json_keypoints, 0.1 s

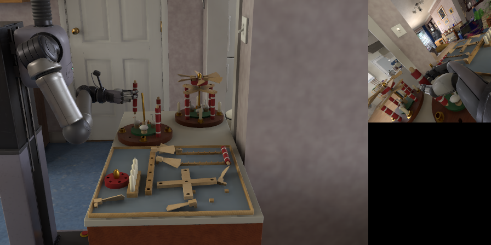R 352 83 172, 86 51 -5, 51 -86 -4, 12, tips 13 26 105, 20 50 106, 5 51 105, -8 36 46. Base. Camera 503 -1403 598, 3 94 -35, 100 -4 -1
{"arm": {"points": [249.2, 22.2, 178.0, 344.2, 97.0, 172.3, 360.4, 69.4, 171.0], "thumb": [13.0, 25.9, 104.6], "index": [20.3, 50.1, 105.7], "middle": [5.5, 51.1, 105.0], "ring": [-8.2, 36.0, 46.4]}, "base": [0.0, 0.0, 0.000]}

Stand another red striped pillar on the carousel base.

{"arm": {"points": [229.0, 27.8, 128.6, 328.9, 95.0, 128.9, 338.7, 77.5, 128.0], "thumb": [16.5, 47.8, 96.5], "index": [18.0, 38.5, 101.4], "middle": [4.9, 43.1, 101.5], "ring": [-8.2, 36.0, 46.3]}}
